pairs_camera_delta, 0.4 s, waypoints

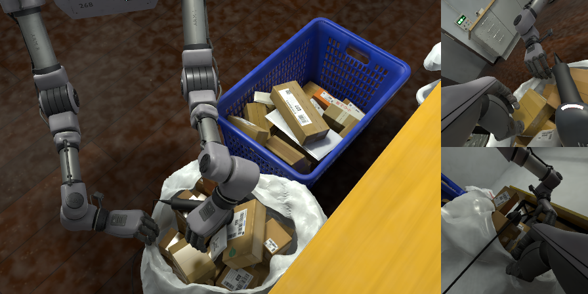R -189 239 1290, 60 52 61, 79 -31 -53, 1, tips 15 34 126, 21 51 126, 5 50 126, -11 47 121, -29 49 109. L -39 224 1161, 8 68 73, 91 -36 23, 22, tips 15 -28 125, 22 -66 125, 5 -66 125, -12 -65 122, -32 -67 109. Base. Camera 1551, 0 -55 -84

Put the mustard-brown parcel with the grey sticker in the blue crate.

R: position x=+0 y=+0 z=+0 rotation rx=+0.1 ry=+0.5 rz=+0.7 grip=-1 thumb thumb_x=+2 thumb_y=+19 thumb_z=-7 index index_x=-1 index_y=-9 index_z=-4 middle middle_x=+0 middle_y=-6 middle_z=-3 ring ring_x=+0 ring_y=+0 ring_z=+0 little little_x=+0 little_y=-1 little_z=-1 | L: position x=-12 y=+12 z=+4 rotation rx=+1.4 ry=-1.1 rz=-2.6 grip=+19 thumb thumb_x=+0 thumb_y=+11 thumb_z=+0 index index_x=+1 index_y=-11 index_z=+0 middle middle_x=+0 middle_y=-11 middle_z=+0 ring ring_x=-1 ring_y=-11 ring_z=+0 little little_x=-2 little_y=-11 little_z=+0 | base forward=+0 left=+0 turn_left=+0.0
